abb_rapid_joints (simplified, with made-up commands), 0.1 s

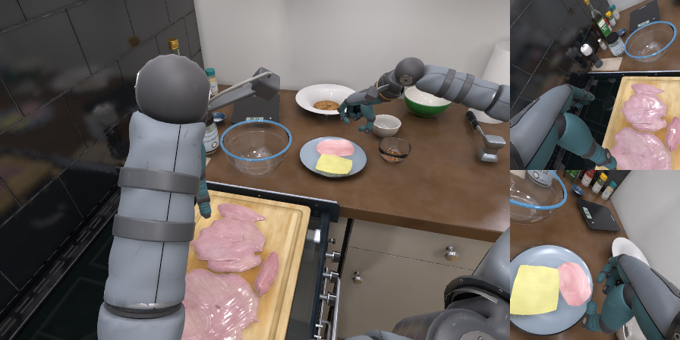R joints 87 44 -75 80 -112 67 -152, 593 -204 94, 2 0 -100, 99 14 2, 20, tips 17 22 106, 17 71 107, 6 43 74, -10 40 66, -21 39 60. L joints 113 72 -65 102 88 -103 29, 407 318 278, 0 0 -100, -100 0 0, 96, tips 15 12 123, 21 -106 124, 4 -106 125, -13 -107 122, -28 -104 102. Torso joints 727. Camera 47 389 594, 69 -34 -64, -48 -87 -5
T_ROB_R: MoveAbsJ [86.6,44.4,-75.5,79.7,-111.9,67.3,-152.1], v10, fine, tool0;
T_ROB_R: g_MoveTo 19.9;
T_ROB_R: Set_thumb [17.1,22.3,106.1];
T_ROB_R: Set_index [16.9,70.9,107.4];
T_ROB_R: Set_middle [5.9,43.4,74.3];
T_ROB_R: Set_ring [-9.8,40.4,66.0];
T_ROB_R: Set_little [-21.3,39.0,59.5];
T_ROB_L: MoveAbsJ [113.1,72.1,-64.8,102.4,88.3,-102.5,29.2], v10, fine, tool0;
T_ROB_L: g_MoveTo 96.0;
T_ROB_L: Set_thumb [15.1,12.0,123.1];
T_ROB_L: Set_index [21.1,-105.6,124.2];
T_ROB_L: Set_middle [4.0,-106.2,125.3];
T_ROB_L: Set_ring [-12.5,-106.9,121.5];
T_ROB_L: Set_little [-28.1,-104.4,102.2];
Set_torso [726.7];

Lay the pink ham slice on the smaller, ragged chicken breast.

T_ROB_R: MoveAbsJ [86.8,44.6,-75.4,79.9,-111.8,67.6,-152.0], v10, fine, tool0;
T_ROB_R: g_MoveTo 20.0;
T_ROB_R: Set_thumb [17.1,22.1,106.1];
T_ROB_R: Set_index [16.9,71.1,107.4];
T_ROB_R: Set_middle [5.7,43.5,73.8];
T_ROB_R: Set_ring [-10.6,40.3,65.9];
T_ROB_R: Set_little [-21.0,38.8,60.1];
T_ROB_L: MoveAbsJ [113.2,72.0,-64.7,102.6,88.4,-102.7,29.5], v20, fine, tool0;
